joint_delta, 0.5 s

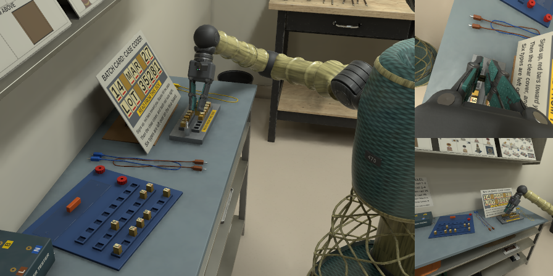R joints 151 108 55 127 102 89 -16, 507 -500 114, 39 37 -84, 69 -73 0, 15. Torso joints 450. Base. Camera 1295 830 939, -45 -72 -52, -85 53 1

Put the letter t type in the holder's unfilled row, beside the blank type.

R482545502507474511464493 B500500500
